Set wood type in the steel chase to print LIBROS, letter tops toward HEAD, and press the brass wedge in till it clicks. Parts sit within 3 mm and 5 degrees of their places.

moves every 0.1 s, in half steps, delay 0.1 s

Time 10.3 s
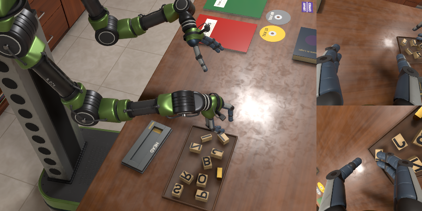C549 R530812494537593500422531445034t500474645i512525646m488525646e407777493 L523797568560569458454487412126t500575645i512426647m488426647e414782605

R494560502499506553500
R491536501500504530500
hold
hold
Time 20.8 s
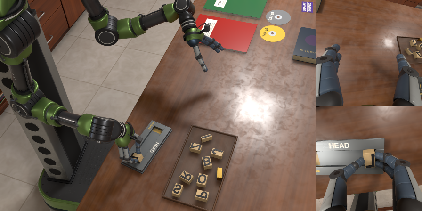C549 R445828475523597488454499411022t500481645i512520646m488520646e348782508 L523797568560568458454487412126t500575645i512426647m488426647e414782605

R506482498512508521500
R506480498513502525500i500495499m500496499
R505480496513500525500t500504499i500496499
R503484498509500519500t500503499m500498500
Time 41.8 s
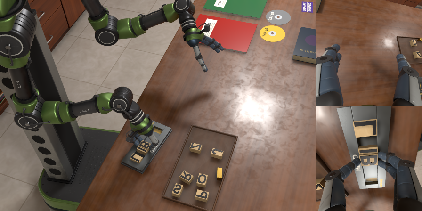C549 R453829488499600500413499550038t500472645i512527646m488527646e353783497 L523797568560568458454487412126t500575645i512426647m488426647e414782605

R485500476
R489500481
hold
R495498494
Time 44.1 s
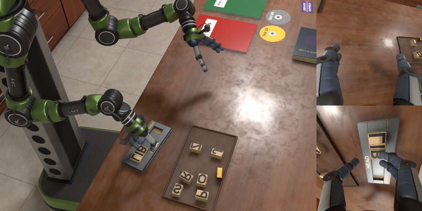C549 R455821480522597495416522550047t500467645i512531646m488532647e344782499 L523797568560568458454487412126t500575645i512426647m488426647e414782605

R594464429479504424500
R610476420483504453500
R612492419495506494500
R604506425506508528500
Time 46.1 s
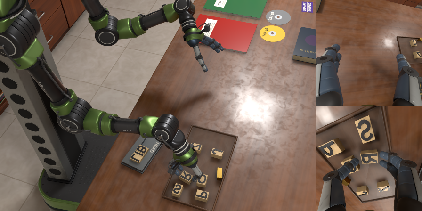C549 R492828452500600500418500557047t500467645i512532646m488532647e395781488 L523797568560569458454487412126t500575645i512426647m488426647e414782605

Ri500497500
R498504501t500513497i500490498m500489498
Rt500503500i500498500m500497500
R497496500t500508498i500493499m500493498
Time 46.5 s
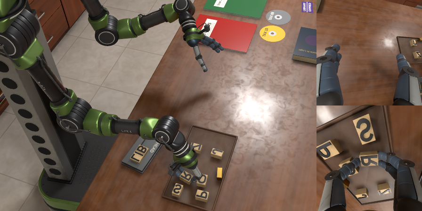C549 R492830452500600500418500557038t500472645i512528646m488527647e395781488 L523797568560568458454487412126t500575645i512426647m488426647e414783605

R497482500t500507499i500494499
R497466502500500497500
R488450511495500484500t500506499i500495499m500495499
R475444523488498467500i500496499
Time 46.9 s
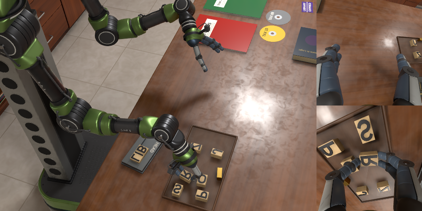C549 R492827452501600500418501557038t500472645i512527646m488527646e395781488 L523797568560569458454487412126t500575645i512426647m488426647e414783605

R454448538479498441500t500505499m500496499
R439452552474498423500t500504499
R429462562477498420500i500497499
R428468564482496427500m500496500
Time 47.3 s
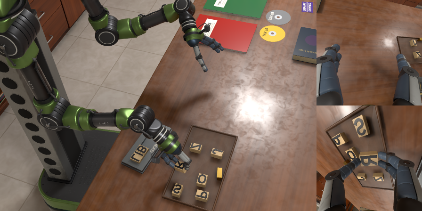C549 R487819457528595490422529555038t500472645i512527646m488527646e375785495 L523797568560569458454487412126t500575645i512426647m488426647e414783605

R425478574489492444500
R416488585495490462500
R411498592503490493500
R409510593512492531500
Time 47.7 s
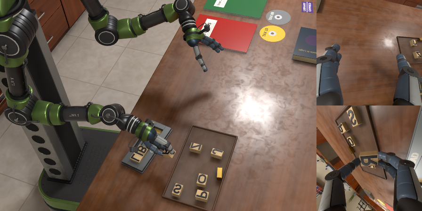C549 R473814472561577483437561549038t500472645i512527646m488527647e344782500 L523797568560568458454487412126t500575645i512426647m488426647e414782605

R419520586516494560500i500497500
R432530577516494577500
R449534562512494578500t500503500m500497499
R462532547509496567500
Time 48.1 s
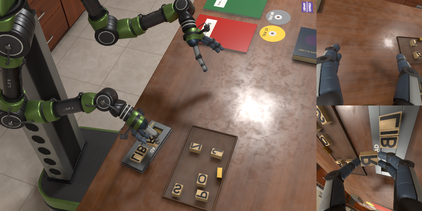C549 R460817484540591491423539551038t500472645i512528646m488527647e339780496 L523797568560568458454487412126t500575645i512426647m488426647e414782605

R473526532505496548500
R485514516503498528500t500503499i500498499m500498499
R492506506t500502500i500499500
R497500502501500504500
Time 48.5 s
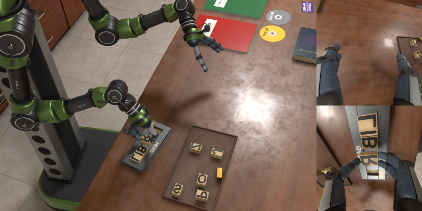C549 R455822491509600495414510550039t500471645i512528646m488527646e349783495 L523797568560569458454487412126t500575645i512426647m488426647e414782605

Rt500503500i500498500m500497500
Rt500504499
R500504500
R498512501494498499500t500502499
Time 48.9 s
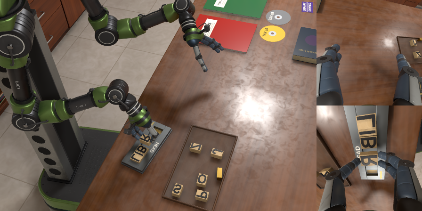C549 R454823491507600496414509550039t500472646i512528647m488528647e350783495 L523797568560568458454487412126t500575645i512426647m488426647e414782605

R498518501492498499500m500498500
R497520502t500501500
R498518501t500502500
R497514500m500498499
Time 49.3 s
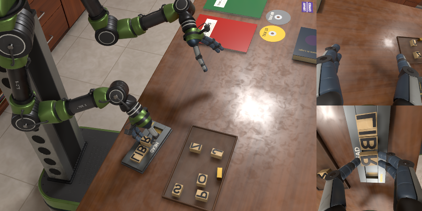C549 R455825491508599492413511549039t500471645i512528647m488528647e350783494 L523797568560568458454487412126t500575645i512426647m488426647e414782605

R498508501
R496502501i500499500
R496502501501500502500m500499500
R497504500504500505500
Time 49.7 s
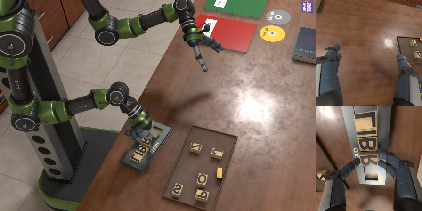C549 R454827491508599492413511549039t500471646i512528647m488527647e349783494 L523797568560568458454487412126t500575645i512426647m488426647e414782605

R502508499506500508500m500498500
R502510496508500511500
R501508494505500511500
R497504492
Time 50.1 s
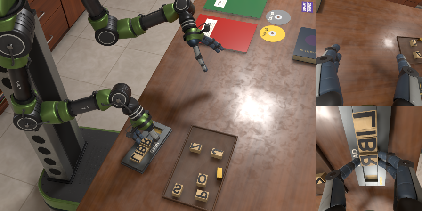C549 R454829491503600496413505549039t500471646i512528647m488528647e351783495 L523797568560568458454487412126t500575645i512426647m488426647e414782605

R495502494t500501500m500499500
R495500494
R498500497500500500500
hold
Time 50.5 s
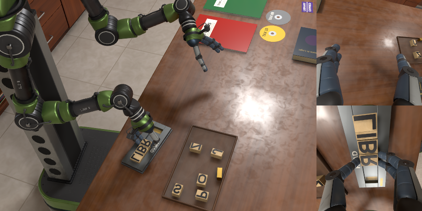C549 R454829490501600496413502549040t500471646i512528647m488528647e353783496 L523797568560568458454487412126t500575645i512426647m488426647e414782605

hold
Rt500501500i500499500
Rt500501500i500499500m500499500
R497500500t500499500i500501500m500501500
Rt500497500i500503500m500503500
Rt500496500i500504500m500505500
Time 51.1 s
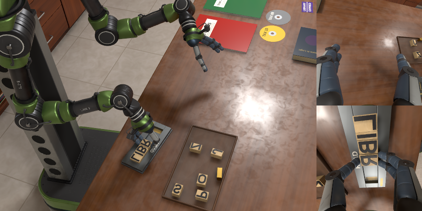C549 R454829490500600496413502549041t500470646i512528647m488528647e353783496 L523797568560568458454487412126t500575645i512426647m488426647e414782605

Rm500504500
Rm500504500
hold
R500490500500502497500i500501500m500503501
R503470498500502493500
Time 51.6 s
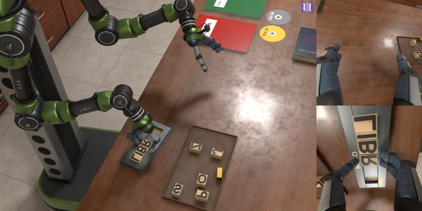C549 R454829490501600496413502549048t500467646i512532647m488532646e353783496 L523797568560568458454487412126t500575645i512426647m488426647e414782605

R510454490499508478500m500501500
R524450478498520452500m500499500
R536454464498532430500
R548460453501540413500m500499500
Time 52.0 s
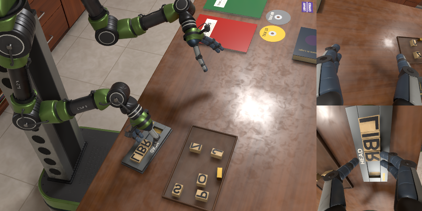C549 R456823488512599496416512554049t500467646i512532647m488533647e349783496 L523797568560569458454487412126t500575645i512426647m488426647e414782605

R555464450504542410500
R561470448508544413500
R577474442515548422500
R598478427529556434500i500499500
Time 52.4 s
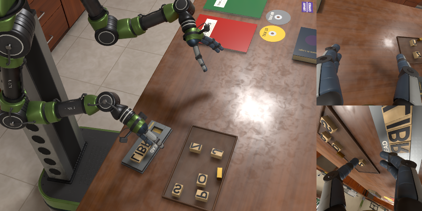C549 R466816480556582488448546571049t500467646i512533647m488532647e339780495 L523796568560568458454487412126t500575645i512426647m488426647e414782605

R616484411542566459500
R626496401555572497500
R622510406560570535500
R608520421560562563500
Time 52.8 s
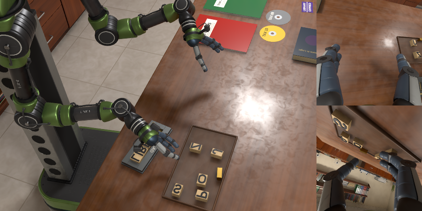C549 R485814465571567479491538592048t500467646i512532647m488532647e357784497 L523797568560568458454487412126t500575645i512426647m488426647e414782605

R589524438555552576500
R571522451546544578500
R555518460538536569500
R539516472526526553500
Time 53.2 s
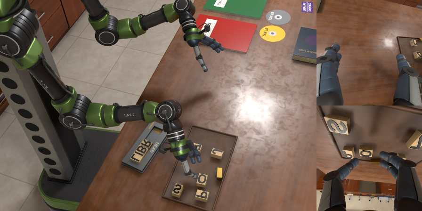C549 R501819453533594488516507598048t500467646i512532647m488532647e401779491 L523797568560569459454487412126t500575645i512426647m488426647e414782605

R523514481516518535500
R510508490507510520500
R502502496
hold
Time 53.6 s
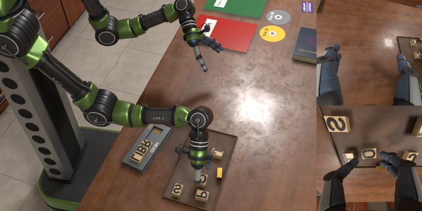C549 R506822448507600498528500596048t500467646i512532647m488532647e422768485 L523797568560569458454487412126t500575645i512426647m488426647e414783605

hold
hold
R498514501502498506500
R498528501504498512500
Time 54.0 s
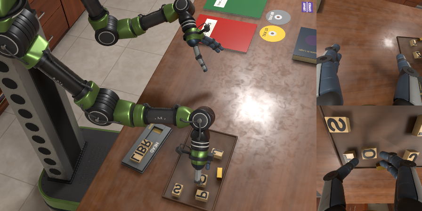C549 R506822449506600498528500596048t500467646i512532647m488532647e423767485 L523797568560568458454487412126t500575645i512426647m488426647e414783605

R498536501504498512500
R498534501
R498526501
R497518500t500505500i500495500m500495500
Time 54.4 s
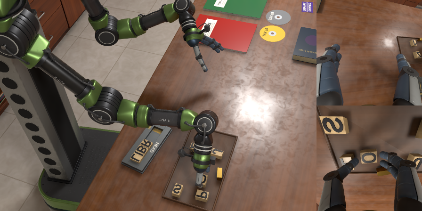C549 R506827449500600500528500596048t500467646i512532647m488532647e426765484 L523797568560569458454487412126t500575645i512426647m488426647e414783605

Rt500505499i500496499m500496499
Rt500514496i500489497m500489497
Rt500504499i500497499m500497499
Rt500506499i500495499m500495499
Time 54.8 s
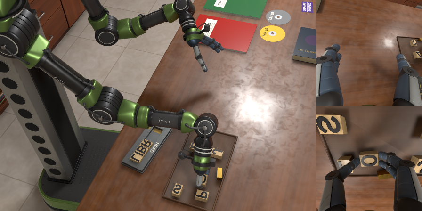C549 R506830449500600500527500596039t500472645i512528646m488528646e427765484 L523797568560568458454487412126t500575645i512426647m488426647e414783605

Rt500508499i500493499m500493499
R498496501
R498482501t500507498m500494499
R497466502499500498500t500506498i500495499m500495499
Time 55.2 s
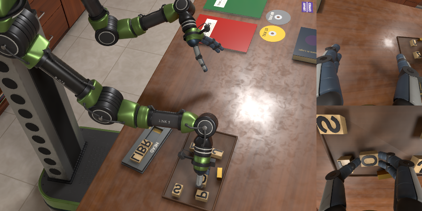C549 R506830449500600500527500596038t500472645i512527646m488527646e426765484 L523797568560568458454487412126t500575645i512426647m488426647e414783605

R490452507496496488500t500504499i500496499m500496499
R482450516491488474500
R467456529483480456500
R452460540474470440500
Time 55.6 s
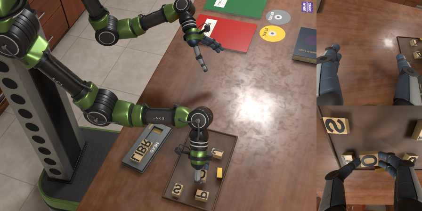C549 R505823450506600498525500597038t500472645i512527646m488527646e421769486 L523797568560569458454487412126t500575645i512426647m488426647e414783605

R438466550464464427500
R429466562456456418500
R414468575448450419500
R403470590444442427500
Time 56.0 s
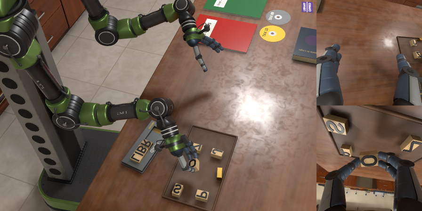C549 R496816458551584483506517598038t500472645i512527646m488527646e389783494 L523797568560568458454487412126t500575645i512426647m488426647e414783605

R393480605446434453500
R389490613449430485500
R397504607458434521500
R411512592467442546500
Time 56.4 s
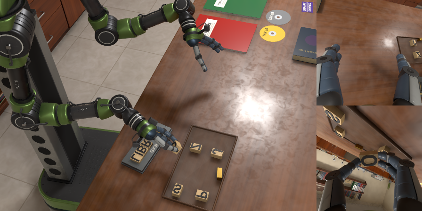C549 R479812476575564484477548585038t500472645i512527646m488527646e350783496 L523797568560568458454487412126t500575645i512426647m488426647e414782605

R428520577477450566500
R439524566484454576500
R447528560490456581500
R454530556493460582500
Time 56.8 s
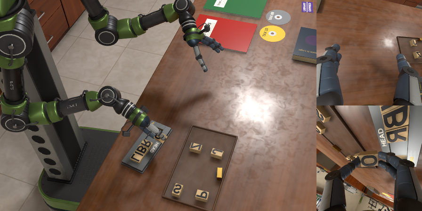C549 R466816489549587492438541566038t500472645i512527646m488527646e341781492 L523797568560569458454487412126t500575645i512426647m488426647e414782605

R462528547496466572500
R471526536496472560500
R482518520498482538500
hold
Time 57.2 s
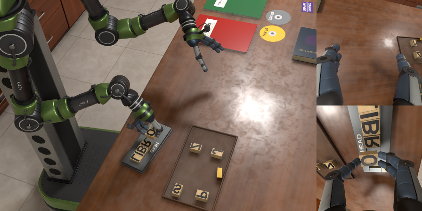C549 R459822497512599496415513551038t500472645i512527646m488527646e352783494 L523797568560569458454487412126t500575645i512426647m488426647e414782605

R495502504
hold
hold
R498510501500502500500
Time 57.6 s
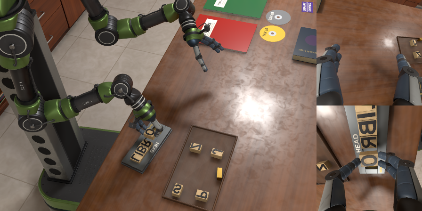C549 R458822498508600496413509549038t500472645i512527646m488527646e355784494 L523797568560568458454487412126t500575645i512426647m488426647e414782605

R498520501
R498524501498502501500
R497520500
R499514498
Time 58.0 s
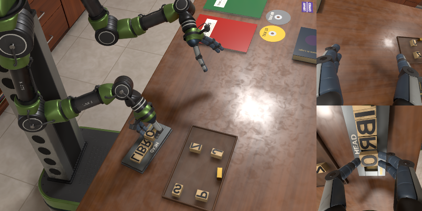C549 R458825498507600496414508550038t500472645i512527646m488527646e355784494 L523797568560569458454487412126t500575645i512426647m488426647e414782605

R499510498
R496506501
hold
R497504502502500503500
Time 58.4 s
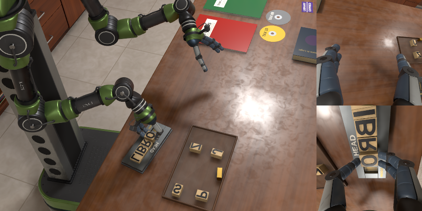C549 R458827498507600495414508550038t500472645i512527646m488527646e355784494 L523797568560568458454487412126t500575645i512426647m488426647e414782605

R500506500505500506500
R500508497508500511500
R501508494507500513500
R499506491
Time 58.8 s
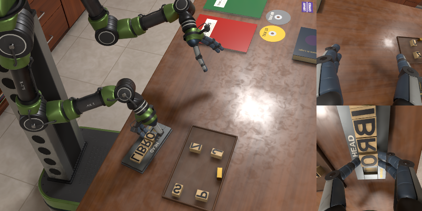C549 R458829498502600498414503550038t500472645i512527646m488527646e356784494 L523797568560568458454487412126t500575645i512426647m488426647e414782605

R496502491t500506499
hold
hold
hold
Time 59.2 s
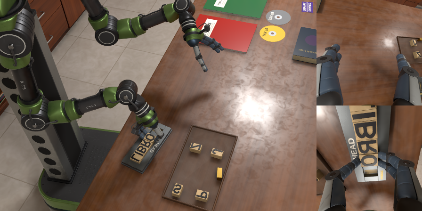C549 R458829497500600499414500550038t500472645i512527646m488527646e358784495 L523797568560568458454487412126t500575645i512426647m488426647e414782605

hold
Rt500503500i500498500m500498500
Rt500499500i500499500m500499500
Rt500498500i500501500m500501500
Rt500497500i500503500m500503500
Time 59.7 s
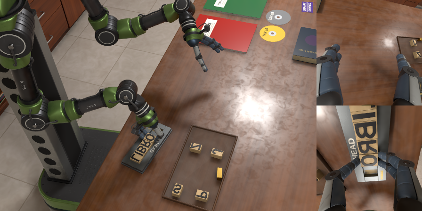C549 R458829497500600499414500550039t500471645i512528646m488528646e358784495 L523797568560568458454487412126t500575645i512426647m488426647e414782605

hold
Rt500498500i500503500
Rm500502500
hold
R499490498502502499500t500499500i500501500
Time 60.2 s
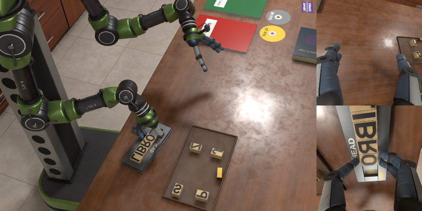C549 R458829497500600499414500550046t500468645i512531646m488531646e358784495 L523797568560568458454487412126t500575645i512426647m488426647e414782605

R498472497501502494500
R502458486500510480500
R508454470498522457500
R515458452501534433500
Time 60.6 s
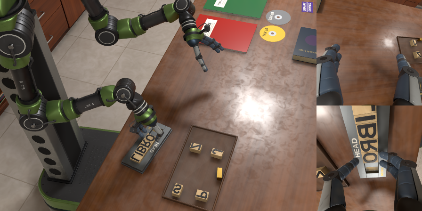C549 R459825495506600499415506553047t500467645i512532646m488531646e356784495 L523797568560569458454487412126t500575645i512426647m488426647e414782605

R517460438502544417500
R521464430504548413500
R526468427506550416500
R535474415512554427500
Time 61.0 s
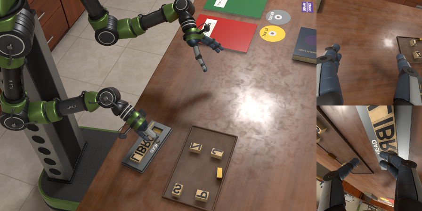C549 R463818484549587492443539572047t500467645i512532646m488532646e341780494 L523796568560568458454487412126t500575645i512426647m488426647e414782605

R546478397520564436500
R558484379531574460500
R563496368543580494500
R562506371553580528500
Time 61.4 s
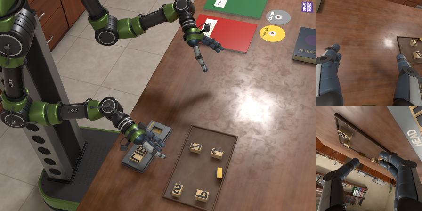C549 R471814466570569479488540591047t500467645i512532646m488532646e341781497 L523797568560568458454487412126t500575645i512426647m488426647e414782605

R558518386557572555500
R551524406557562568500
R544526424553550573500
R532522442544540564500
